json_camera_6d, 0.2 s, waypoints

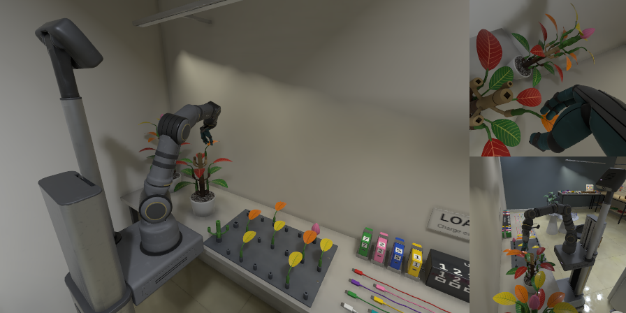R -136 -73 1160, 23 84 49, -65 -24 72, 30, tips 13 18 105, 20 61 106, 6 61 105. Base. Camera 715, -2 -94 -34
{"arm": {"position": [-0.136, -0.073, 1.160], "rotation": [-0.726, 0.486, -0.487, -0.648, -0.244, 0.722], "gripper": 0.030, "thumb": [0.013, 0.018, 0.105], "index": [0.020, 0.061, 0.106], "middle": [0.006, 0.061, 0.105]}, "base": [0.000, 0.000, 0.000]}

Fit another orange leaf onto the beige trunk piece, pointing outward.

{"arm": {"position": [-0.034, -0.055, 1.133], "rotation": [-0.956, 0.288, -0.058, -0.157, -0.333, 0.930], "gripper": 0.030, "thumb": [0.013, 0.018, 0.105], "index": [0.020, 0.060, 0.105], "middle": [0.006, 0.061, 0.105]}, "base": [0.000, 0.001, 0.000]}
